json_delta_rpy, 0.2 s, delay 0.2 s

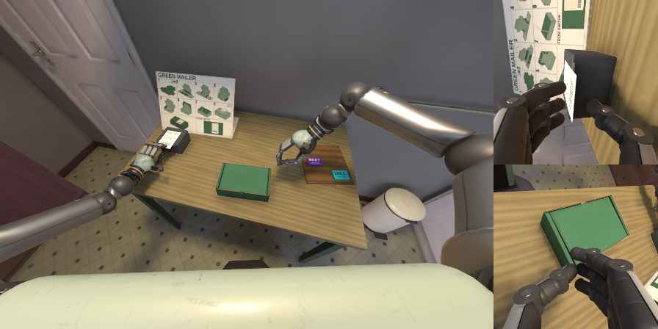R 522 -151 947, -18 63 -76, 50 72 48, 0, tips 0 -7 144, 23 3 146, 0 7 147, -23 4 146. L 655 389 877, 94 -26 -22, -21 6 -98, 27, tips 0 23 145, 23 -21 146, 0 -21 146, -23 -21 146. Base. Camera 129 -1 1460, 59 -2 -80, -3 -100 0

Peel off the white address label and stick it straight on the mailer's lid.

{"left": {"position": {"x": 5.1, "y": -1.4, "z": -1.0}}}
